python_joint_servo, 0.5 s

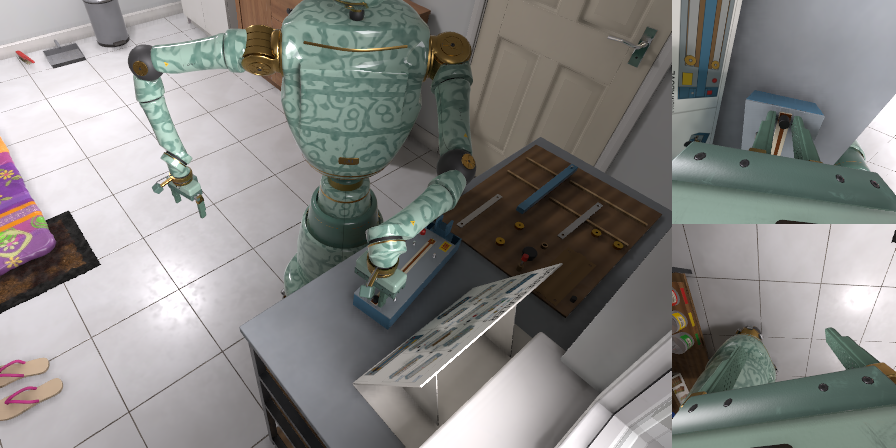R joints -24 85 -50 98 42 -17 88, 103 -523 682, 0 0 -100, -56 -83 0, 110. L joints 69 6 -65 56 92 -111 39, 573 69 873, 0 0 -100, -64 -77 0, 23. Torso joints 345. Base. Camera 1192 -47 1798, -68 1 -73, -2 100 3
right.servo_j([-0.423, 1.492, -0.868, 1.709, 0.741, -0.303, 1.542])
right.gripper.move(0.110)
left.servo_j([1.210, 0.107, -1.131, 0.973, 1.598, -1.937, 0.689])
left.gripper.move(0.023)
torso.move(0.345)
base.move(0.000, 0.000, 0.000)

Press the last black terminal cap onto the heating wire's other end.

right.servo_j([-0.424, 1.492, -0.867, 1.711, 0.738, -0.305, 1.546])
left.servo_j([1.223, 0.153, -1.124, 1.061, 1.660, -2.009, 0.757])
